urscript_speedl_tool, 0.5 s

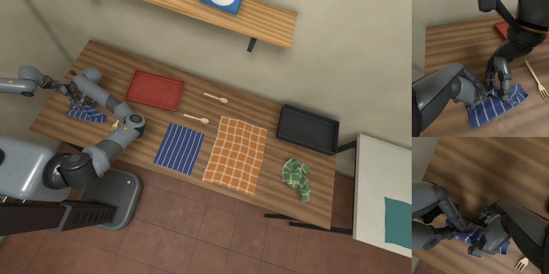R -550 1087 555, -50 58 -65, 16 79 58, 70, tips 16 3 124, 28 90 125, 6 90 125, -13 40 67. L -599 1057 566, 35 80 -49, -25 -43 -87, 0, tips 16 -38 125, 24 -51 125, 6 -48 125, -14 -43 56. Base. Camera 1146, 11 94 33, 99 -11 0

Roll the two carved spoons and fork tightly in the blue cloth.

speedl(in_tool([-0.016, -0.038, -0.024, 0.18, -0.06, 0.05]), a=5) # right
rq_move(69) # right
set_thumb([0.000, 0.000, 0.000]) # right
set_index([0.000, 0.000, 0.000]) # right
set_middle([0.000, 0.000, 0.000]) # right
set_ring([0.000, 0.000, 0.000]) # right
speedl(in_tool([0.000, 0.000, 0.000, 0.00, 0.00, 0.00]), a=5) # left
rq_move(255) # left
set_thumb([0.000, 0.000, 0.000]) # left
set_index([0.000, 0.000, 0.000]) # left
set_middle([0.000, 0.000, 0.000]) # left
set_ring([0.000, 0.000, 0.000]) # left
set_base([0.000, 0.000, 0.000])
